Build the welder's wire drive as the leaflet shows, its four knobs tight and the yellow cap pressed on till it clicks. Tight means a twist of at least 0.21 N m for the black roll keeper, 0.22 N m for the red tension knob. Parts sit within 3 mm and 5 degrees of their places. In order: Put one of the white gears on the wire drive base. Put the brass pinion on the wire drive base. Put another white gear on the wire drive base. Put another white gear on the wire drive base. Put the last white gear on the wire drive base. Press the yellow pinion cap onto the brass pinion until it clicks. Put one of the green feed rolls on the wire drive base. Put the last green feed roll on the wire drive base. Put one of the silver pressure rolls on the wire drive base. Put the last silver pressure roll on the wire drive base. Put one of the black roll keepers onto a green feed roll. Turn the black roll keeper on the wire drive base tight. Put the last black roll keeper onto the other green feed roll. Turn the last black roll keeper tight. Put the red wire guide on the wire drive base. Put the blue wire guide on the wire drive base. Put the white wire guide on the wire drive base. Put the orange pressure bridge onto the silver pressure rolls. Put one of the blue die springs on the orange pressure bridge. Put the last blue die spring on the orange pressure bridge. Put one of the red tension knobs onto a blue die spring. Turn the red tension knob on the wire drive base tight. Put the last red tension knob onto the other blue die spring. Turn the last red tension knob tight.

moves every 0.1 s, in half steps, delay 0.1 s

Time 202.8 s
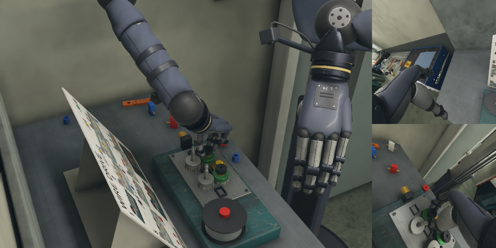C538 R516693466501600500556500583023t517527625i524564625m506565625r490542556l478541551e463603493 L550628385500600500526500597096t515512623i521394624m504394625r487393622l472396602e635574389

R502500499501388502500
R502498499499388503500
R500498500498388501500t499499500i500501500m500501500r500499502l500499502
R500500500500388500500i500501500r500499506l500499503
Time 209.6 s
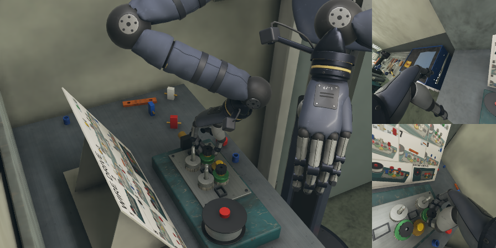C538 R516694466501600500416501554021t515528624i524564625m506564625r490540565l479539559e471611471 L550628385500600500526500597096t515512623i521394624m504394625r487393622l472396602e635574389

R500500500502612499500i498490498r500500497l501501498
R501500502500612500500m500491497l501501498
R501498502500610500500t503518495i498490497r500500497l500500498
R501500502500610500500m500492497l500500498e477468561
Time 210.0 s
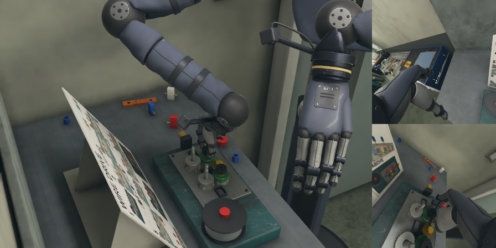C538 R516694466500600500484500599020t514529624i524564626m506563624r490540561l479540555e467609480 L550628385500600500526500597096t515512623i521394624m504394625r487393622l472396602e635574389

R501500502500610500500r500501497l500500498
R500500500499602498500t502515496i499493498m500494498r500500498
R500500500499564498500t501505499i500498499m500498499r500500501l500500501
R500500500499514498500t500499500i500501500m500501500
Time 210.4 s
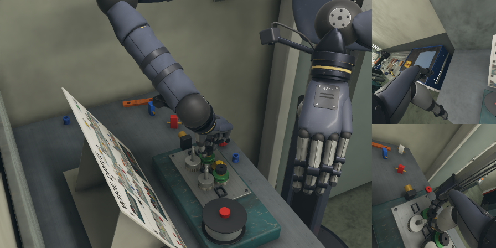C538 R516694466500600501559500581020t515528624i524563625m506563625r490540558l479540553e463603493 L550628385500600500526500597096t515512623i521394624m504394625r487393622l472396602e635574389

R501500502500454500500t500498500i500502500m500502500
R500500500500410500500t500497500i500503500m500503500
R502500499500392500500t500497500i500504500m500503500e518530431
R502500499498388501500
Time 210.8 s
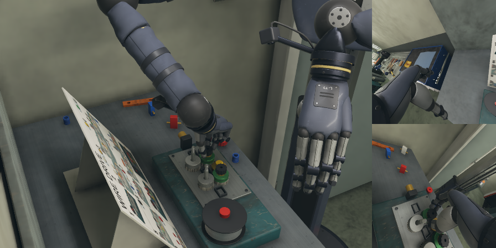C538 R515694466501600500540499592025t515525624i524565625m506566625r490540560l478540554e464605489 L550628385500600500526500597096t515512623i521394624m504394625r487393622l472396602e635574389

R500498500498386501500t500499500i500503500m500502500r500500502l500500502
R501498502500386500500m500502500r500500503l501499503
R500500500501386502500r500501503l501498503e522516446
R500500500499386503500t501505500i499496500m500496500r500500504l500499504
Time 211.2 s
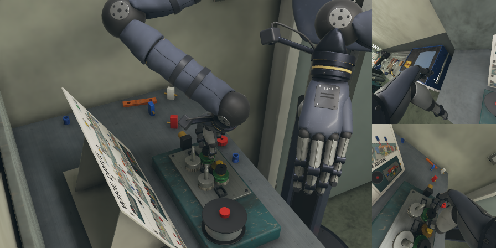C538 R516694466501600500460501592030t514524624i524569625m506568625r490540562l478540556e468610477 L550628385500600500526500597096t515512623i521394624m504394625r487393622l472396602e635574389

R501500497498386501500l500500503
R502498499500396500500t501505500i500495500m500496500
R501498502501436502500t500499500i500495500
R501500502499486503500t500504499i500498499
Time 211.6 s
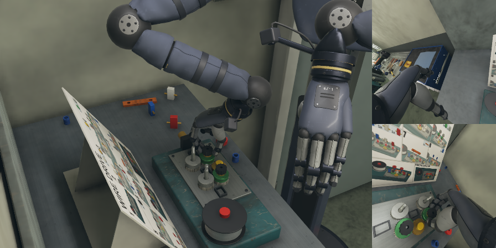C538 R516694466501600500410501543024t515527624i523566625m506566625r490540566l479539560e471611470 L550628385500600500526500597096t515512623i521394624m504394625r487393622l472396602e635574389

R500500500500544500500t500512497i499496498m500495498r500501498l500500498
R500500500500586500500t500518495i499493498m500493497r500500497l501500497
R500500500500608500500t501514496i499494498
R501498502502612499500t503515495i499493498m500493497r500500497l501501497
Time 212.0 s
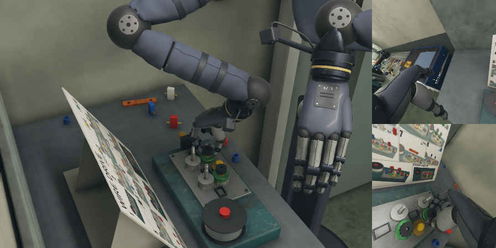C538 R516694466501600500411501546021t514528624i524565625m506565625r490540565l479539559e471612471 L550628385500600500526500597096t515512623i521394624m504394625r487393622l472396602e635574389

R499498503502612499500t503517495m500492497r500500497
R499498503500612500500t503518495i498492498l500500498
R501498502500612500500r500500497l500500498e476472554
R501498502500610500500l500500498
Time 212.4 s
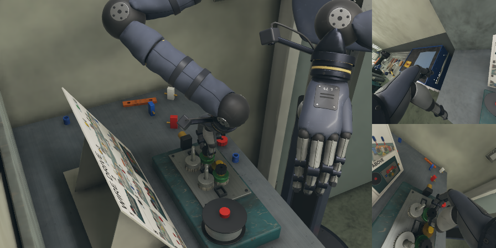C538 R516694466500600500483500599020t514529624i524564625m506564625r491540561l479540555e467610480 L550628385500600500526500597096t515512623i521394624m504394625r487393622l472396602e635574389

R501500502499610498500
R501500502499604498500r499501498l500501498
R501498502499566498500
R501498502500524500500
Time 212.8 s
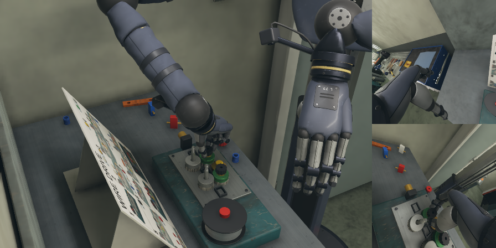C538 R516694465500600500559500581020t515529624i523564625m506564625r490540558l479540553e463603493 L550628385500600500526500597096t515512623i521394624m504394625r487393622l472396602e635574389

Rr500501499l500501499
hold
Rt503513496i499494498m500494497
R501500502499498498500t501504499i500498499m500498499
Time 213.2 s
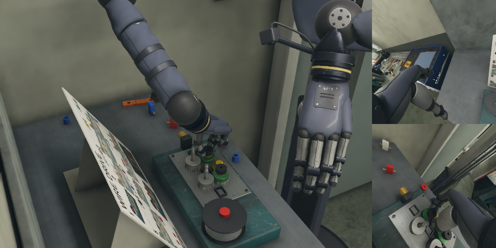C538 R515694465500600501567500574020t514529624i523564625m506564625r490542557l478541551e462602496 L550628385500600500526500597096t515512623i521394624m504394625r487393622l472396602e635574389

R501500502499490498500t500499500i500501500m500501500r500499501l500499501
R503498501500452500500t500498500i500502500m500502500
R503500501498412501500t500497500i500503500m500504500e513524439
R502500499500392500500i500503500
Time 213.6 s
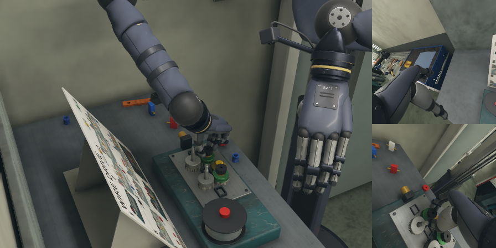C538 R516694466501600500556499583024t515526624i524566625m506566625r490541557l478541552e463604493 L550628385500600500526500597096t515512623i521394624m504394625r487393622l472396602e635574389

R502498499501388502500
R500498500499388503500
R500500500498388501500r500500502l501500502
R500500500500388500500t500499500i500501500r500500504l501499504
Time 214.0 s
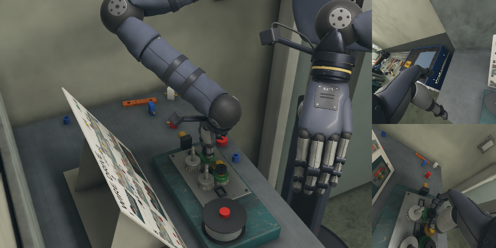C538 R516694466501600500490500599029t515525624i524568625m506569625r490541558l478541552e467609480 L550628385500600500526500597096t515512623i521394624m504394625r487393622l472396602e635574389

R500500500501388502500t501504500i500497500m500497500r500500508l501498507e521508449
R502500499499388503500m500496500e519492439
R501498497498394501500t500504500i500496500r500500504l500500503
R500498500500434500500t500499500i500496500m500496500
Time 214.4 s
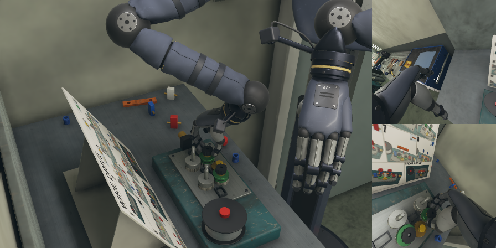C538 R516694466501600500414501552025t515526624i524566625m506567625r490540565l479539559e471611469 L550628385500600500526500597096t515512623i521394624m504394625r487393622l472396602e635574389

R501500502501486502500t500502500i500499500m500499500
R501500502501544502500t500510498i499497499m500496499r500500498l500500499
R500500500500588500500t501518495i499493498m500493497r500500497l501500497
R500500500500610500500t501513496i499494498m500494497
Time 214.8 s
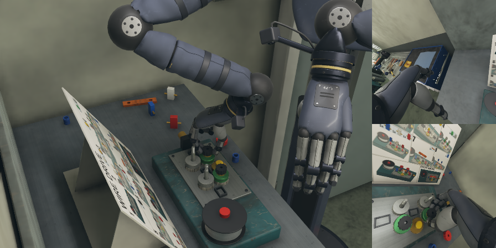C538 R516694466500600500407500537022t515528624i524565625m506565625r490540566l479539559e472610467 L550628385500600500526500597096t515512623i521394624m504394625r487393622l472396602e635574389

R500500500500612500500t502514496i499494498r500500497l501501497
R499500503502612499500t502515495i499493498m499493497r500500497l501500498
R499500503501612497500t503517495i499491498m499491497l500500498
R499500503499612498500m499492497r500500497l500500498
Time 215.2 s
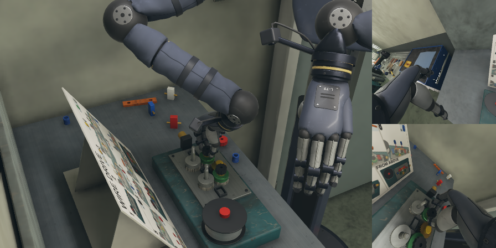C538 R516694465500600500463500593020t515529624i524565625m506565624r490540562l479540556e468609475 L550628385500600500526500597096t515512623i521394624m504394625r487393622l472396602e635574389

R501498502500612500500l500500498
R501500502500612500500m500493497r500501497l500501498
R501500502500604500500t502513496i499494498m500495498
R501498502499564498500t500505499i499498499m500498499r500500501l500500501
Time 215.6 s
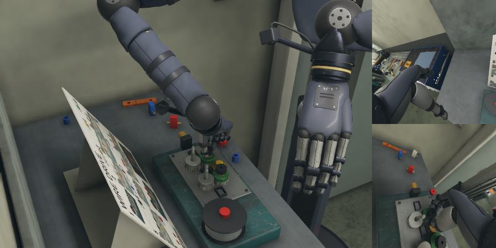C538 R516694465500600500533500594020t515529624i524564625m506564624r490540559l479540553e464604489 L550628385500600500526500597096t515512623i521394624m504394625r487393622l472396602e635574389

R501500502499514498500t500499500i500501500m500501500
R501500502499456498500t500498500i500502500m500502500
R503500501500412500500t501497500i500504500m500503500e513524439
R502500499498392501500m500503500
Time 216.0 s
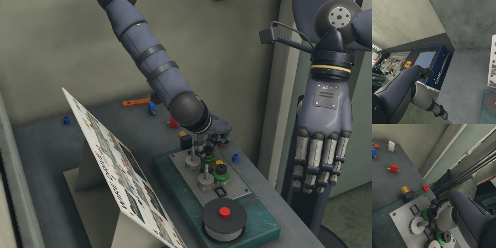C538 R516694466501600500556499583023t515527624i524565625m506565625r491540559l479540554e463603493 L550628385500600500526500597096t515512623i521394624m504394625r487393622l472396602e635574389

R502500499498386501500
R500500500501386502500i500501500r500500502l500500501
R500498500501386502500i500501500m500501500r500500503l500500503
R500498500500386500500r500500504
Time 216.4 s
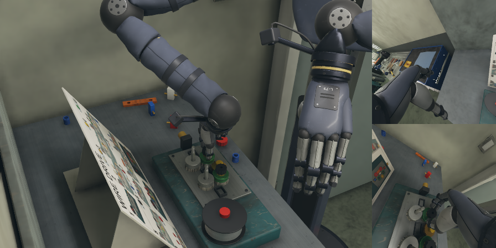C538 R516694466501600500480500598028t516525624i524569625m506568625r491540560l479540554e467609479 L550628385500600500526500597096t515512623i521394624m504394625r487393622l472396602e635574389

R500500500498388501500t499504500i500497500m501497500r499500505l500499504e519510456
R500500500498388501500i500496500
R502498499499394503500t500504500r500500502
R503498501501434502500t500499500i500496500m500496501
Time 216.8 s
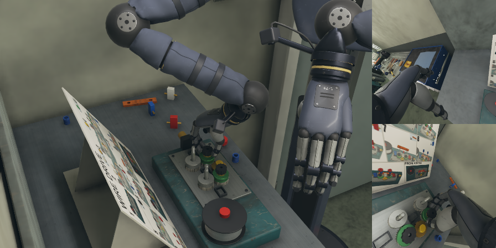C538 R515694466501600500414501552025t515527624i524567625m507566625r490540565l478539559e471611470 L550628385500600500526500597096t515512623i521394624m504394625r487393622l472396602e635574389

R501500502500486500500i500496501m500501501
R500500500500544500500t500507498i499497499m499498499
R500500500500588500500t501515496i498495498m499495497r500500497l501501498
R500500500500608500500t502519495i498493497m499492497
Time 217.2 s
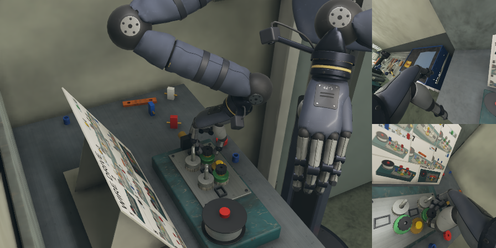C538 R516694466500600500407500538023t515526624i524564626m506566625r490540566l478539559e472611469 L550628385500600500526500597096t515512623i521394624m504394625r487393622l472396602e635574389

R500500500500612500500t503519494i499491497m500492497r500500497l501501497
R501500502502612499500r500500497
R499500503502612499500t502518495i499490497m500492497r500500497l500500498
R499500503500610500500i498490497r500500497l500500498
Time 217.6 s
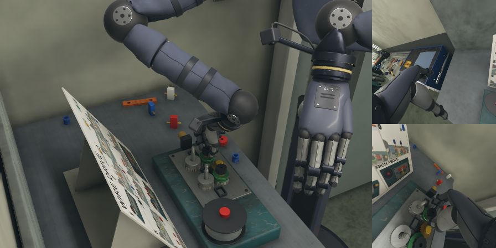C538 R516694465500600500463500593020t515529624i524565625m506564625r490540562l479540556e468610477 L550628385500600500526500597096t515512623i521394624m504394625r487393622l472396602e635574389

R499500503500610500500r500500497l500500498e477468561
R501500502499612498500
R501500502499604498500t503519494r500501497l500501498
R501500502500566500500
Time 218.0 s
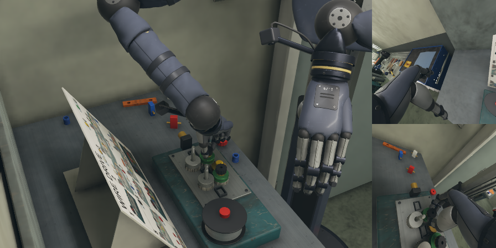C538 R516694465500600500543500590020t515529624i524564625m506564625r491540559l479540554e464605489 L550628385500600500526500597096t515512623i521394624m504394625r487393622l472396602e635574389

R501500502500524500500
Rr499501499l500501499
hold
Rt502514496i499493498m500494498
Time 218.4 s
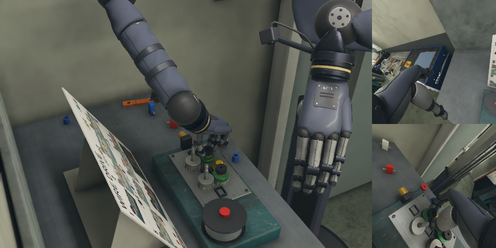C538 R516694465500600500567500574020t515529624i524564625m506564625r490541557l478541552e462602495 L550628385500600500526500597096t515512623i521394624m504394625r487393622l472396602e635574389

Rt500505499i500498499m500498499r501500500
R501500502500490500500t500499500i500501500m500501500l500499501
R501500502500452500500t500498500i500502500m500502500
R501500502500412500500t500497500i500503500m500504500
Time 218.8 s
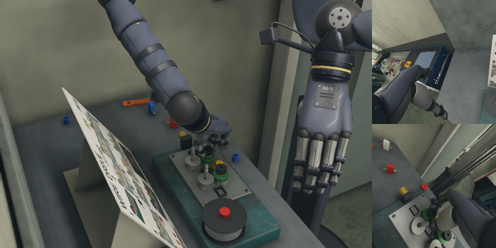C538 R516694466500600500565500576022t515528624i524565625m506564625r491542557l478542552e462602495 L550628385500600500526500597096t515512623i521394624m504394625r487393622l472396602e635574389

R502500499500392500500e520532430
R503500497500388500500m500502500
R501498497500388500500
R500498500498388501500i500501500r499500503l501499502e524518441
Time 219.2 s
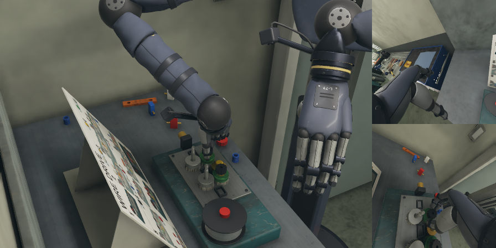C538 R516694466501600500500500600028t515525624i524568625m506568625r491542557l478541552e466608483 L550628385500600500526500597096t515512623i521394624m504394625r487393622l472396602e635574389

R500500500498386501500m500501500r499499504l501499504
R500500500499386503500t500505500i499497501m501497501r499499509l501498507
R500500500501388502500
R502498499500396500500t500505500i500495500m500496500
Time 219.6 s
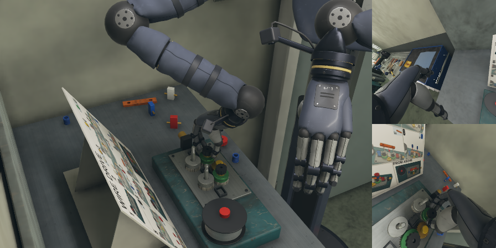C538 R516694466501600500426501568028t515525624i524568625m506568625r490540561l479539557e470611472 L550628385500600500526500597096t515512623i521394624m504394625r487393622l472396602e635574389

R503498501500436500500t500499500i500494500m500494500
R501500502498486501500t499501500i500498500m500499500
R500500500498544501500t500508498i499495498m500496498r500500499l500501499
R502500499500588500500t501517495i499492497m500494496r500500497l500500497
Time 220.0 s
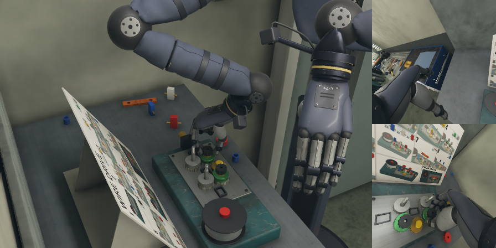C538 R516694466501600500403501526023t516527625i524565626m506565626r490540566l479539560e472612469 L550628385500600500526500597096t515512623i521394624m504394625r487393622l472396602e635574389

R502500499503608501500t502522493i498490497m499491496l501500497
R500500500502610499500r500500497l501500497
R501498502500610500500t503520494i498490497m499491497r500500497l501501497
R501498502500612500500
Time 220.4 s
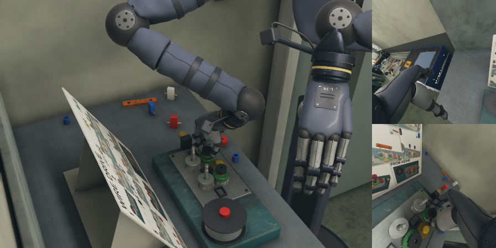C538 R516694465500600500445500584019t514530624i524564626m506564625r490540563l479539557e470612475 L550628385500600500526500597096t515512623i521394624m504394625r487393622l472396602e635574389

R501500502499612498500r500500497l500500498
R501498502499610498500r500501497l500500498e477468561
R501498502499610498500
R501500502500602500500t503515496i498492498m500493498
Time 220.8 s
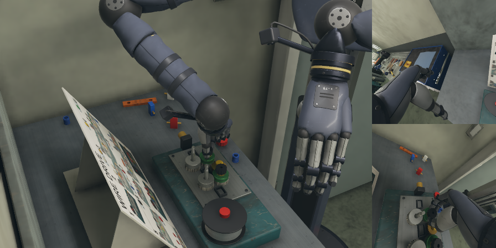C538 R516694466500600500524500597019t515529624i524564626m506564625r490540559l479540554e465607486 L550628385500600500526500597096t515512623i521394624m504394625r487393622l472396602e635574389

R501498502500564500500t501505499i499497499m500498499r500499501
R501498502499514498500t500499500i500501500m500501500l500500501
R503500501499454498500t500498500i500502500m500502500
R502500499500410500500t500498500i500504500m500503500
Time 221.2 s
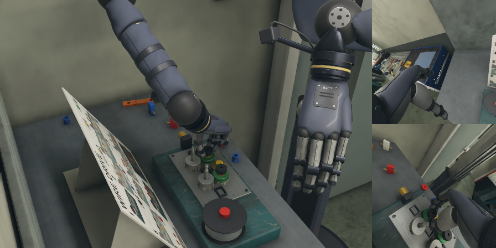C538 R515694466500600500566500575022t514528624i524564626m506565625r490540559l479540553e463602495 L550628385500600500526500597096t515512623i521394624m504394625r487393622l472396602e635574389

R502500499500390500500t500497500i500504500m500504500e519530428
R502500499500388500500
R500498500498386501500
R501498502499386503500t500500499i500502500r500500502l500500502
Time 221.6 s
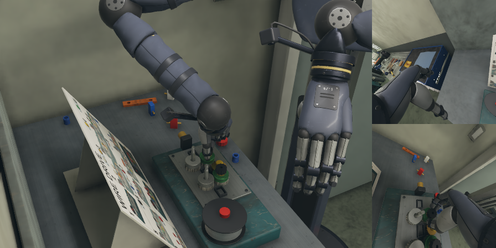C538 R516694466501600500500500600029t515524625i524568626m506569625r490540560l478540554e466608483 L550628385500600500526500597096t515512623i521394624m504394625r487393622l472396602e635574389

R500500500499386503500t500501500i500501500r500501503
R499500498501386502500t500506500i500495500m501496500r500500506l501499505e521508449
R499500498501386502500t500504500m501495500e520492441
R501498497498394501500t500505500i500494500m500495500
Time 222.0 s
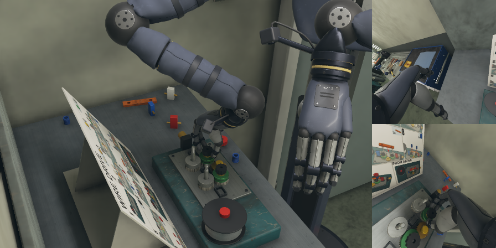C538 R516694466501600500434501575030t515524624i524570626m506569625r490540562l478540556e470612473 L550628385500600500526500597096t515512623i521394624m504394625r487393622l472396602e635574389

R502498499500436500500t500499500i500494500m500495500
R501498502501486502500t500504499i499496499m500498499
R500500500501542502500t501511497i499493497m500495497r500501498l500501498
R502500499500586500500t502520494i498491496m500493496r500500497
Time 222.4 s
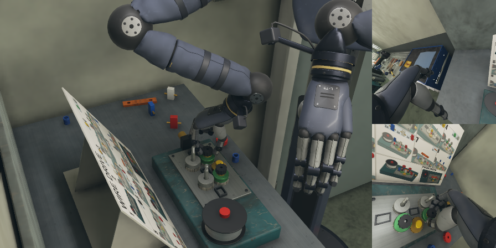C538 R515694466500600500404500527022t515527625i524564626m506564626r490540566l479539559e472610467 L550628385500600500526500597096t515512623i521394624m504394625r487393622l472396602e635574389

R500500500500608500500t501514496i499493498m500495498r500500497l501500497
R500498500500612500500t502515496i498492498m500494498r500500497l501500497
R501498502500612500500t502517495i498491497m499492497r500500497
R501498502500612500500t503518495i498489497r500500497l500500498
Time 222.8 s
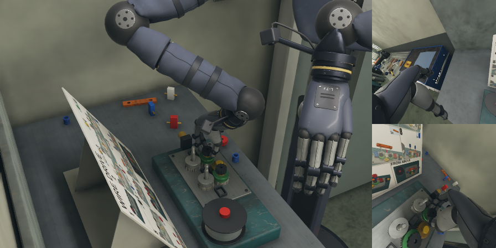C538 R516694466500600500445500583020t514529624i524564626m506564625r490540562l479539556e470610473 L550628385500600500526500597096t515512623i521394624m504394625r487393622l472396602e635574389

R501498502499612498500r500500497l500500498
R501498502499610498500t503519494i498490497l500500498
R501498502499610498500r500501497l500501498
R501500502500604500500
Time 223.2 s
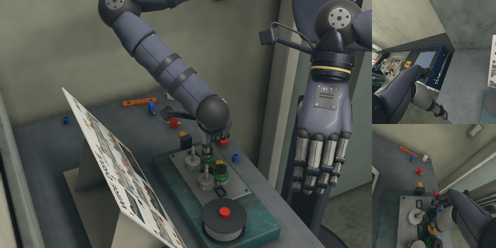C538 R516694466500600500524500597020t515529624i524563626m506563625r490540559l479539553e465606486 L550628385500600500526500597096t515512623i521394624m504394625r487393622l472396602e635574389

R501498502500566500500
Rr499501499l500501499
R500498500499502498500
hold
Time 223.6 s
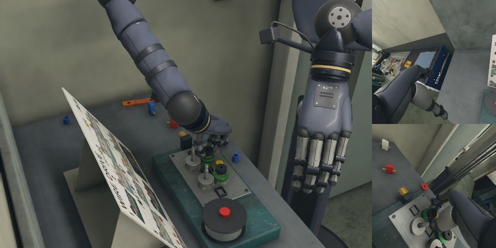C538 R515694466500600500568500574020t515529624i524564626m505564625r490541557l479540552e462602495 L550628385500600500526500597096t515512623i521394624m504394625r487393622l472396602e635574389

Rr500502499l500501499
Rt502514496i499492497m500494497r500501499
R503498501500498500500t500505499i500497499m500498499r500499500l501500500
R503498501500488500500t500499500i500501500m500501500r500499501l500499501
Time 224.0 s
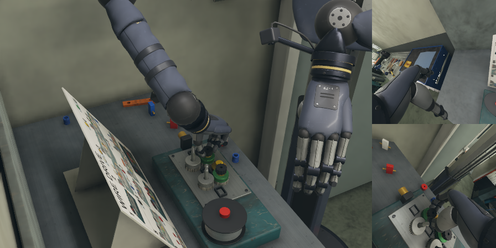C538 R515694466500600500567500574020t515529624i524564625m505564625r490543556l478542551e462602495 L550628385500600500526500597096t515512623i521394624m504394625r487393622l472396602e635574389

R503498501500452500500t500498500i500502500m500502500
R501500502500412500500t500497500i500504500m500504500e513524439
R502500499500392500500t499497500i500504500m500504500
R502500499500388500500
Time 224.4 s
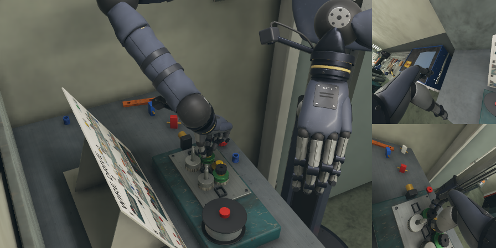C538 R516694466501600500539500592026t516525624i524566625m505566625r490542557l478541552e464605489 L550628385500600500526500597096t515512623i521394624m504394625r487393622l472396602e635574389

R502500499501388502500t499499500i500502500r500500501l501500501
R500500500499388503500r500500503l501499504
R500498500498388501500m501501500r500499504l501499503e521514449
R500500500500386500500t501505500i500495500m501497500r500499508l501499507
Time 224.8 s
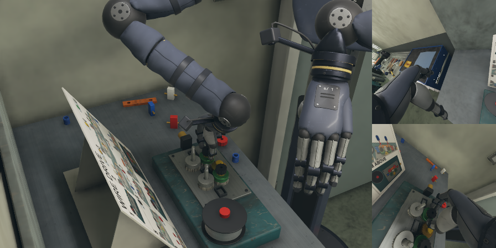C538 R516694466501600500460500592030t514524624i524569625m505569625r490542558l478540553e468610477 L550628385500600500526500597096t515512623i521394624m504394625r487393622l472396602e635574389

R499500498501386502500m501496500
R502500499499396503500t500505500i500494500m500496500
R503498501498436501500t500499500i500494500m500495500r500500501l500500501
R501498502500486500500t499501500i500499500m499500500
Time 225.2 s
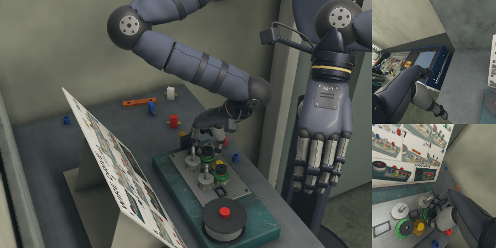C538 R516694465500600500406500535023t516527625i524565626m506566625r490541566l479539560e472612469 L550628385500600500526500597096t515512623i521394624m504394625r487393622l472396602e635574389

R501500502500544500500t500508498i499495499m500497499r500500499l500500499
R501502502500588500500t501517495i498493497m500494497r500500497l500500497
R500500500502608499500t503521493i498490496m500491496l501500497
R501500502502610499500r500500497
